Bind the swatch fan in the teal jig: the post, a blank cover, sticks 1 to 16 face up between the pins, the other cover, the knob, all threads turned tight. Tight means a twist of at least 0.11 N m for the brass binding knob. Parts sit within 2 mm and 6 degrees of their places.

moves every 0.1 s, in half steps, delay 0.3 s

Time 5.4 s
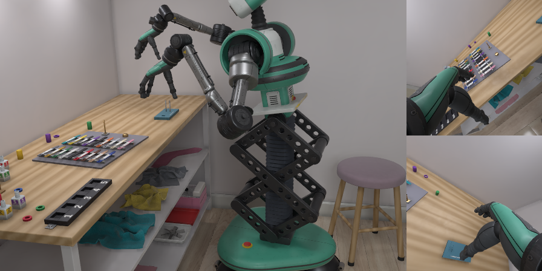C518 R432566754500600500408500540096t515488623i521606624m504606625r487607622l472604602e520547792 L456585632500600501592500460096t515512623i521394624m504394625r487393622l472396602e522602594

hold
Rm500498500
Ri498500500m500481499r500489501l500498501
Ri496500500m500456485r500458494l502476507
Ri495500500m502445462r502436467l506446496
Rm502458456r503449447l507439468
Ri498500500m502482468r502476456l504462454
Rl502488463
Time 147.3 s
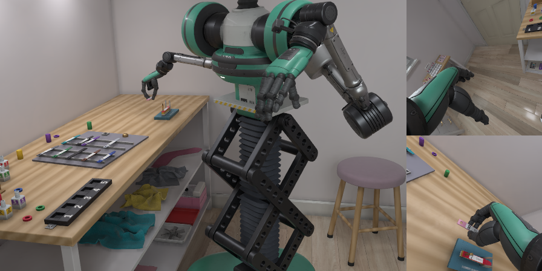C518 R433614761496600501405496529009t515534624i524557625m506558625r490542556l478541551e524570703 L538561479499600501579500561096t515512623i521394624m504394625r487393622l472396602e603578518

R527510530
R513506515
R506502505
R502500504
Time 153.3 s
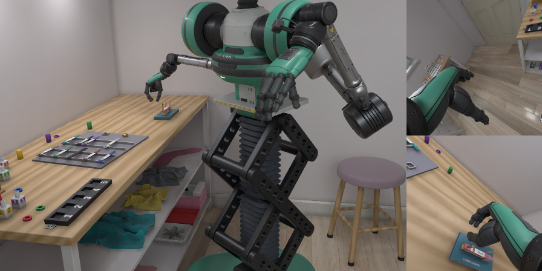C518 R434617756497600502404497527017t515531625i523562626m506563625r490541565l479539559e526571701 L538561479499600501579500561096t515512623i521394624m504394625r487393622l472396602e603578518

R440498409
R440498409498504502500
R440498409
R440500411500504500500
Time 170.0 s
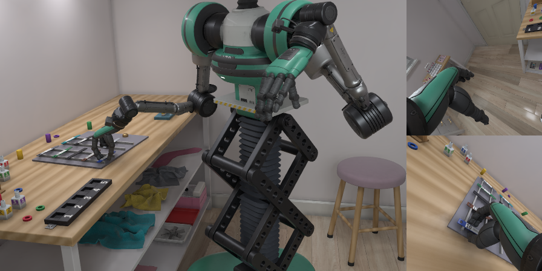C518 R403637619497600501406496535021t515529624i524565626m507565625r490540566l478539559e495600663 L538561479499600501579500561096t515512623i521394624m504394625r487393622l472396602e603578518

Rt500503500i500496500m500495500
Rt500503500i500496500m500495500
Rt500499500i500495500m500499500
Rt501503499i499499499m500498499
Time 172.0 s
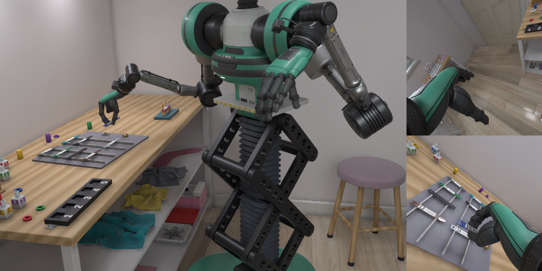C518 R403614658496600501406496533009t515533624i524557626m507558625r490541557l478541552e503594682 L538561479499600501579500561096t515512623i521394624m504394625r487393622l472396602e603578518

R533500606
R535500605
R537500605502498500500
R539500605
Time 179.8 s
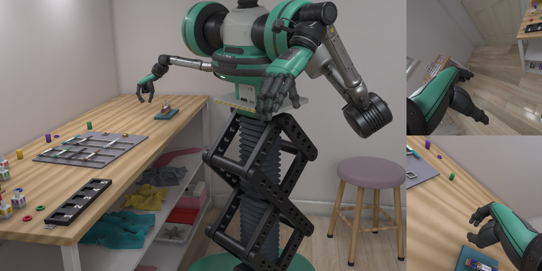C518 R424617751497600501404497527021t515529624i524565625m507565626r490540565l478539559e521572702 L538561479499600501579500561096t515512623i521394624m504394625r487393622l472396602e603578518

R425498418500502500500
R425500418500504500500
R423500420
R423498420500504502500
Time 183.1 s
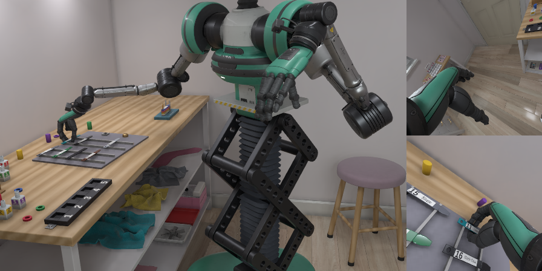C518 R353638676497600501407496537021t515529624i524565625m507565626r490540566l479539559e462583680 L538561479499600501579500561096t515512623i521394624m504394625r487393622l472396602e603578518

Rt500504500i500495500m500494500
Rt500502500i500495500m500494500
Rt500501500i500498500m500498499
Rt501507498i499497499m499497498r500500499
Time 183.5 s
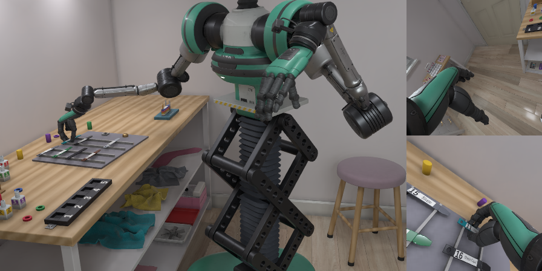C518 R353638676497600501407496537013t515532624i524560626m507560626r490540566l479539559e462583680 L538561479499600501579500561096t515512623i521394624m504394625r487393622l472396602e603578518

R500498500t502515495i498495497m499495496r500500497l500500497
R500488500t502519493i498493497m499492496
R502476502t502517494r500500497
R507456507i499491497r500500497l501501498
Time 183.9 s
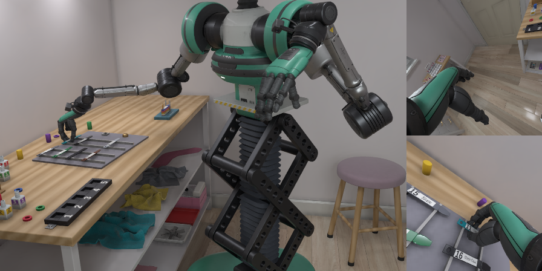C518 R353638676497600501407496537011t515532625i524558626m506558626r490540565l479539559e462583680 L538561479499600501579500561096t515512623i521394624m504394625r487393622l472396602e603578518

R518440519t501516495m500491496l501501498
R537440539500498500500r500500497l501501498
R555450557r500500497l500500498
R564460571500498498500e563490555
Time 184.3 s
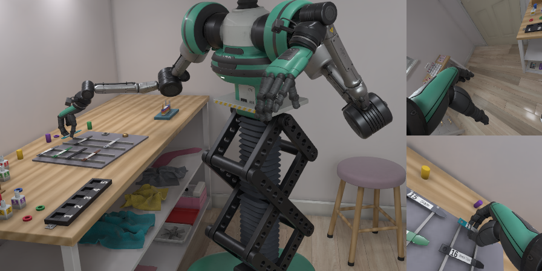C518 R354631677496600501407496537009t515534624i524558625m506558625r490540562l479540556e462582682 L538561479499600501579500561096t515512623i521394624m504394625r487393622l472396602e603578518

R571468576500496498500t501517494i498493497r500501497l500500498
R573474578
R573478578500498500500
R573482578500496500500r500501499l500501499
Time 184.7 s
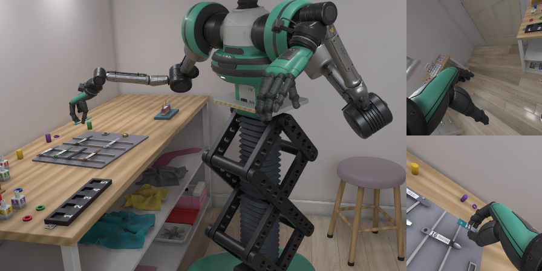C518 R366620690497600501406496535009t515534624i524558625m507558625r490540559l479540553e473581692 L538561479499600501579500561096t515512623i521394624m504394625r487393622l472396602e603578518

R573486578500496498500
R573488578500496498500
R573492580500496500500r499501499
R575496580500496500500e567484512
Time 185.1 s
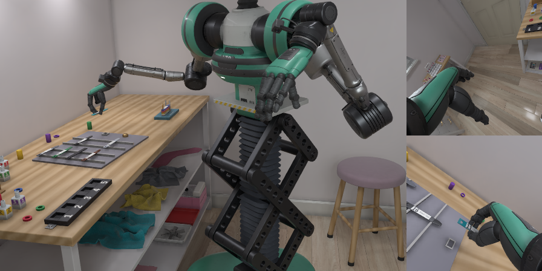C518 R382616706496600501406496533009t515534624i523558625m507558625r490541557l478541552e489580699 L538561479499600501579500561096t515512623i521394624m504394625r487393622l472396602e603578518

R575500578500496498500
R575500578500496498500
R575502580500496500500
R573500580500496500500
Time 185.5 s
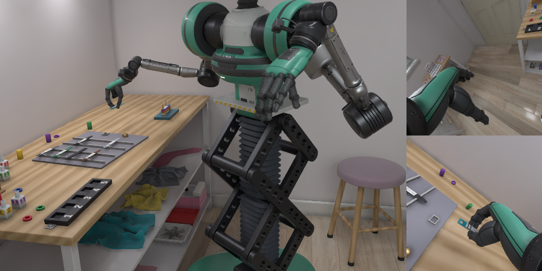C518 R398614723496600501405496530009t515534624i523558625m507558625r490542556l478542551e503578702 L538561479499600501579500561096t515512623i521394624m504394625r487393622l472396602e603578518

R573500578
R573500578500496500500
R575502580
R575500580502498498500
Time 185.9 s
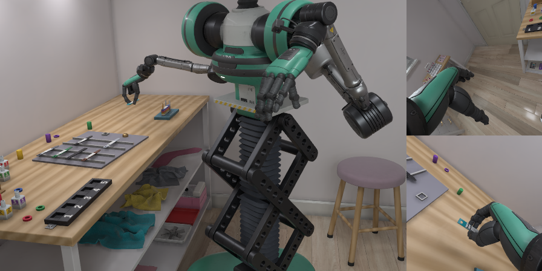C518 R413614740496600501404496527009t515534624i523558625m507558625r490542556l478542551e515575702 L538561479499600501579500561096t515512623i521394624m504394625r487393622l472396602e603578518

R573500578502498498500
R571502576500498500500
R568508572500498500500
R557512559
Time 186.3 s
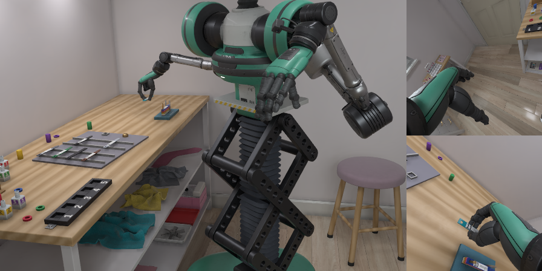C518 R429614757497600501403497525009t515534624i523558625m507558625r490542556l478542551e521571703 L538561479499600501579500561096t515512623i521394624m504394625r487393622l472396602e603578518

R542512545
R526508528
R513506515
R507504507
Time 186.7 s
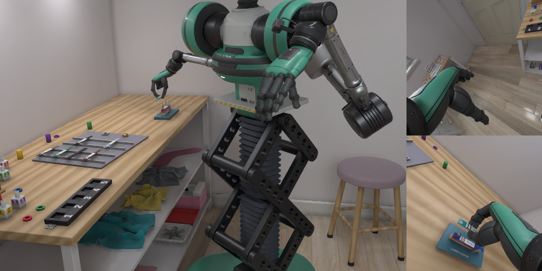C518 R443616771497600501403497523009t515534624i523558625m507558625r490542556l478542551e523569704 L538561479499600501579500561096t515512623i521394624m504394625r487393622l472396602e603578518

hold
R502500502
hold
R500500500
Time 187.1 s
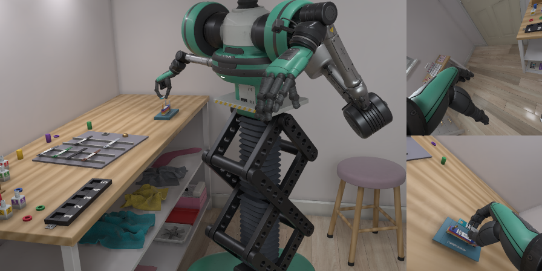C518 R446617774497600501403497523009t515534624i523558625m507558625r490542556l478542551e522568705 L538561479499600501579500561096t515512623i521394624m504394625r487393622l472396602e603578518

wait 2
R502500498500498500500
R504502498
R504506498500498500500
R502508498i499493498r500501500
R502512500
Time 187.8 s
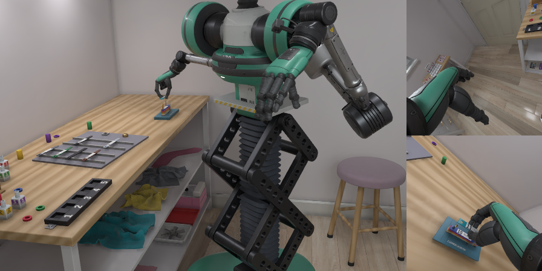C518 R446618774497600501403497523009t515534624i523558625m507558625r490542556l478542551e522568705 L538561479499600501579500561096t515512623i521394624m504394625r487393622l472396602e603578518

R500514500
R500514500
R500514500
R500512500
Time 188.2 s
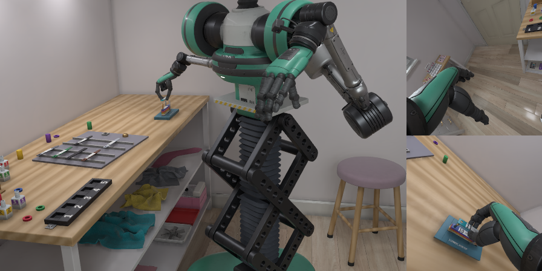C518 R447620774497600501403497522009t515534624i524558625m507558625r490543556l478542551e522569704 L538561479499600501579500561096t515512623i521394624m504394625r487393622l472396602e603578518

R498508500
R498506500
R500506500
hold
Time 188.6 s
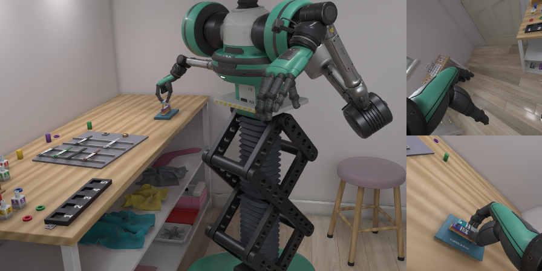C518 R447623774497600501403497522009t515534624i524558625m507558625r490543556l478542551e521570704 L538561479499600501579500561096t515512623i521394624m504394625r487393622l472396602e603578518

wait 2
R500502500
R500504500
R500506500
R500506500
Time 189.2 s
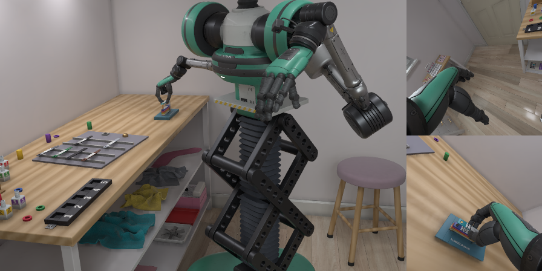C518 R446624774497600501403497522009t515534624i524558625m507558625r490543556l478542551e521570704 L538561479499600501579500561096t515512623i521394624m504394625r487393622l472396602e603578518

R500504500
R500504500
R500504500
R500504500
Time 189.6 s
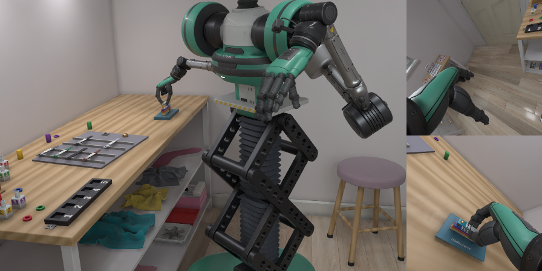C518 R446625774497600501403497522009t515534624i524558625m507558625r490543556l478542551e520571704 L538561479499600501579500561096t515512623i521394624m504394625r487393622l472396602e603578518

hold
hold
hold
R500504500
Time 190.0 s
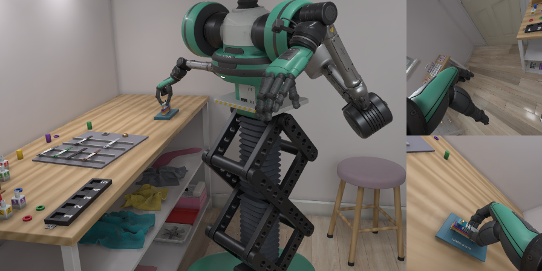C518 R446626774497600501403497522009t515534624i524558625m507558625r490543556l478542551e520571704 L538561479499600501579500561096t515512623i521394624m504394625r487393622l472396602e603578518

R500508500
R500514500
R500516500
R500516500
R500512500t501513496i500495499m499494498
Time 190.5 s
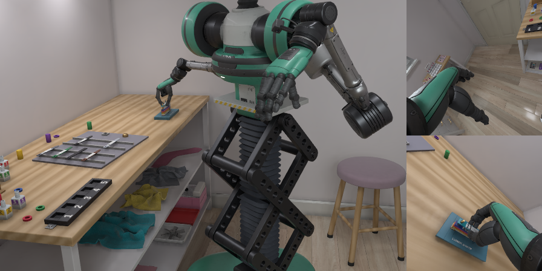C518 R446627774497600501403497522009t515534624i524558625m507558625r490543556l478542551e520571703 L538561479499600501579500561096t515512623i521394624m504394625r487393622l472396602e603578518

Rt500504499i500498500m499498500
R500500500500498500500t500499500i500501500m500501500
R500500500t500498500
Rt500498500i499502499m501502499
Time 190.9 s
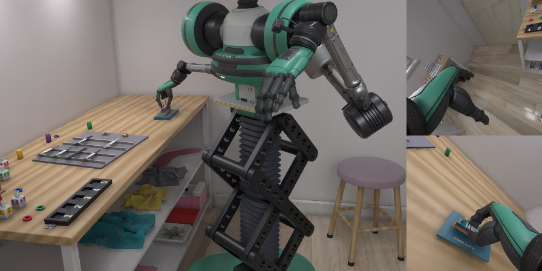C518 R446630774497600501403497522009t515534624i524558625m507558625r490543556l478542551e519572703 L538561479499600501579500561096t515512623i521394624m504394625r487393622l472396602e603578518

Rt500498500i500503500m500502500
Rt500497500i500504500m500504500
Rt500498500m500504500r500499502l500499501
R500486500i500502500m500503500r500500504l500499504
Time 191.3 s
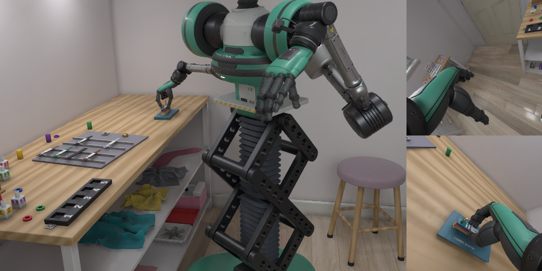C518 R446630774497600501402497521013t515531624i524560625m507560625r490543556l478542551e518572703 L538561479499600501579500561096t515512623i521394624m504394625r487393622l472396602e603578518

R500464500m499502500r500499504l500499503
R495450490r500497504l501499505
R484446475r500498504l501499504
R470452454r500498504l501499504
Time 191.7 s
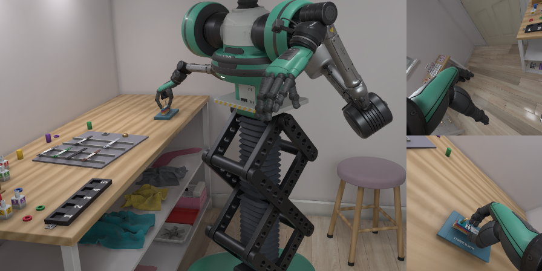C518 R446629774497600501402497521020t515529624i524564625m507564625r490542558l478541553e519572703 L538561479499600501579500561096t515512623i521394624m504394625r487393622l472396602e603578518

R454468432r500500502
R447486416r500500502
R442496411500502500500l500500501
R440498411r500500502
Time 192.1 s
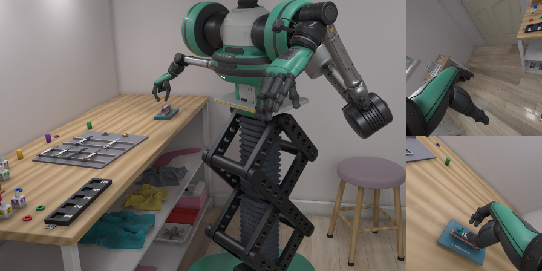C518 R443619769497600501402497521020t515529624i524564625m506565625r490540563l479539558e523570703 L538561479499600501579500561096t515512623i521394624m504394625r487393622l472396602e603578518

R440498409
R440500409498502500500
R440500411
R440500411498502500500
